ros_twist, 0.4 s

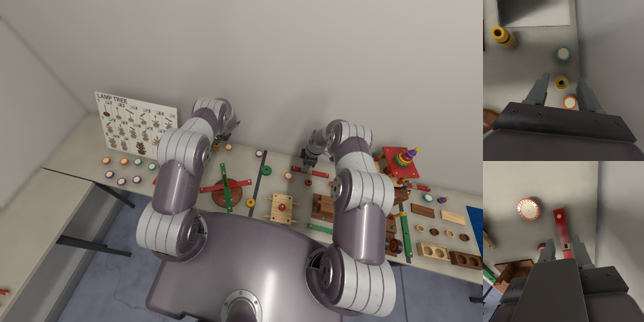R 545 -164 58, 0 0 -100, 100 0 0, 37. L 562 298 96, 12 44 -89, 97 -26 0, 54. Base. Camera 10 17 916, 48 13 -87, 25 -97 0

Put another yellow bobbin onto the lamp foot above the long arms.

right_twist: {linear: {x: 0.000, y: 0.000, z: 0.000}, angular: {x: 0.00, y: 0.00, z: 0.00}}
right_gripper: {position: 0.037}
left_twist: {linear: {x: -0.001, y: 0.001, z: -0.014}, angular: {x: 0.00, y: -0.01, z: 0.02}}
left_gripper: {position: 0.054}
cmd_vel: {linear: {x: 0.000, y: 0.000}, angular: {z: 0.000}}
